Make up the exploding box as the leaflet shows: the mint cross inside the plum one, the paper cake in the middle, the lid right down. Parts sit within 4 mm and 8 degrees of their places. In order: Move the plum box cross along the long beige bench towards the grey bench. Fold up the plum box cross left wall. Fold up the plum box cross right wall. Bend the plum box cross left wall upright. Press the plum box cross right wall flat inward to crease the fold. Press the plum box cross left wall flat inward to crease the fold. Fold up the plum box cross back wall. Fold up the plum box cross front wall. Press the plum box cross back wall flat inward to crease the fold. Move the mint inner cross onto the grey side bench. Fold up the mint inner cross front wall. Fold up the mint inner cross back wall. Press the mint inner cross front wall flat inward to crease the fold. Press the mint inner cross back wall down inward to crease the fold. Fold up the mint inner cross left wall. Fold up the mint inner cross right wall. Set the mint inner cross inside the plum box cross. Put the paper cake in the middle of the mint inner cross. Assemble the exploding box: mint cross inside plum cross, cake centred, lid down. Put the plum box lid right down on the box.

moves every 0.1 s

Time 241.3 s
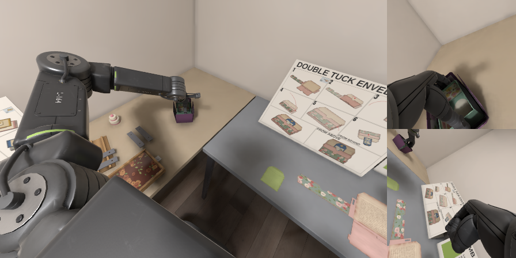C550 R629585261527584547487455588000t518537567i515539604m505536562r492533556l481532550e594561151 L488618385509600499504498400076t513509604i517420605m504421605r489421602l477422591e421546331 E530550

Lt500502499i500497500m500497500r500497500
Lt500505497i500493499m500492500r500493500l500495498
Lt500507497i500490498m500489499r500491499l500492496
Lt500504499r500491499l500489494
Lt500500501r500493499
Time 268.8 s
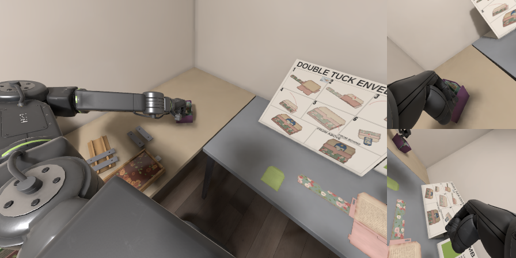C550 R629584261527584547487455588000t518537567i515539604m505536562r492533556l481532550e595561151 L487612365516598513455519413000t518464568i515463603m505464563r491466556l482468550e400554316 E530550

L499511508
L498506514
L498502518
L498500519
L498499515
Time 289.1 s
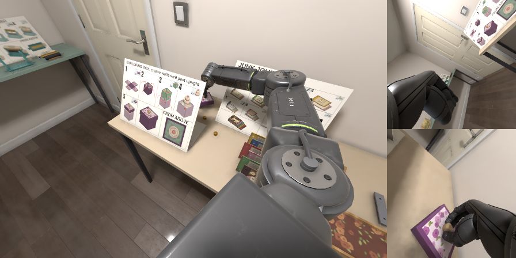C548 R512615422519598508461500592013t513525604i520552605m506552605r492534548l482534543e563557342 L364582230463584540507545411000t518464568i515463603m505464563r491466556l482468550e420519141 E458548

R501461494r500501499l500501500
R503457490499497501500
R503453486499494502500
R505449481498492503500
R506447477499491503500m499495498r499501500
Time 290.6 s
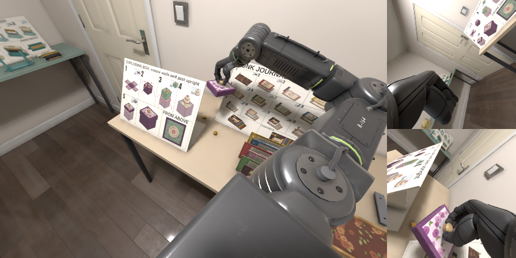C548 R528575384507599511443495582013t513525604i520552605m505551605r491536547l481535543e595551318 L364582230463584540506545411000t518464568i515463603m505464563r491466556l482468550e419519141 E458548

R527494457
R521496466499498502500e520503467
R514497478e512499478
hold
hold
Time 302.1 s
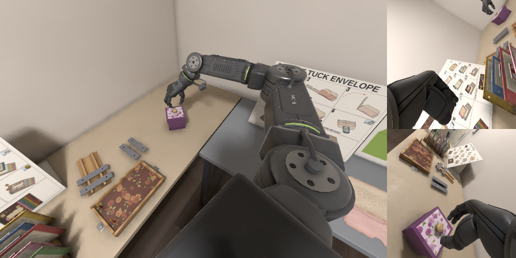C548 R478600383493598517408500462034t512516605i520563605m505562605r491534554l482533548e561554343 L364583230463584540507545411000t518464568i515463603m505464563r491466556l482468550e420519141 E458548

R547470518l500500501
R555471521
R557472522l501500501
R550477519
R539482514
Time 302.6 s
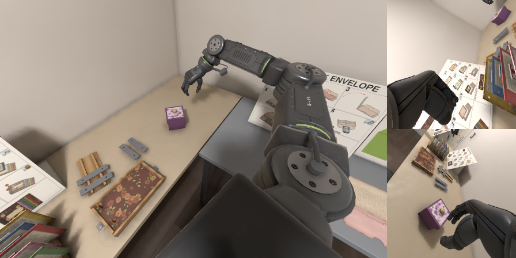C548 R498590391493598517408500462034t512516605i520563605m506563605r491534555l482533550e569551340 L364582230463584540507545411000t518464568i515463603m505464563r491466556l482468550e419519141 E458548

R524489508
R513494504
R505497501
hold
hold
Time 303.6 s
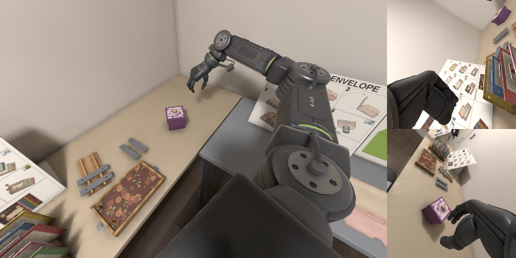C548 R502588393493598517408500462034t512516605i520563605m506563605r491534555l482533550e571551339 L364583230463584540507545411000t518464568i515463603m505464563r491466556l482468550e419519141 E458548

hold
hold
hold
hold
hold
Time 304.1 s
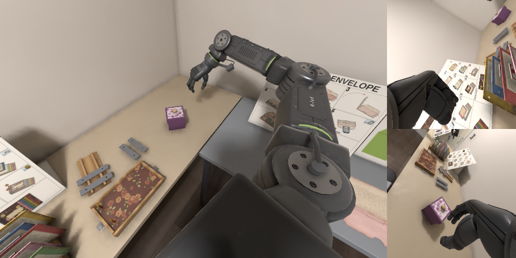C548 R502588393493598517408500462034t512516605i520563605m506563605r491534555l482533550e571551339 L364583230463584540507545411000t518464568i515463603m505464563r491466556l482468550e419519141 E458548

done
